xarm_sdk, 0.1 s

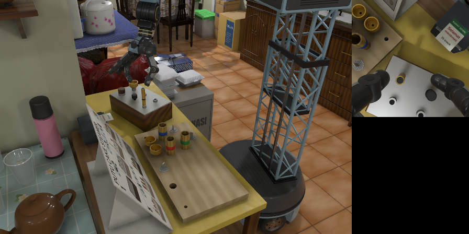R 708 85 1032, 25 32 -91, 80 -60 1, 59, tips 0 -42 176, 30 123 159, 0 40 178, -30 123 159. Camera 828 1239 1595, -20 -81 -55, -97 24 -1
arm.set_servo_cartesian([707.9, 85.2, 1031.9, 179.4, -24.2, 53.1])
arm.set_gripper_position(331)
arm.move_thumb(0.0, -42.3, 175.8)
arm.move_index(30.3, 122.7, 158.9)
arm.move_middle(0.0, 40.4, 178.4)
arm.move_ring(-30.3, 122.7, 158.8)

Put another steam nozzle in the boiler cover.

arm.set_servo_cartesian([707.0, 119.1, 1027.3, 179.0, -26.2, 53.2])
arm.set_gripper_position(334)
arm.move_thumb(0.0, -42.7, 175.9)
arm.move_index(30.3, 124.7, 157.0)
arm.move_middle(0.0, 40.7, 178.4)
arm.move_ring(-30.3, 125.3, 156.9)
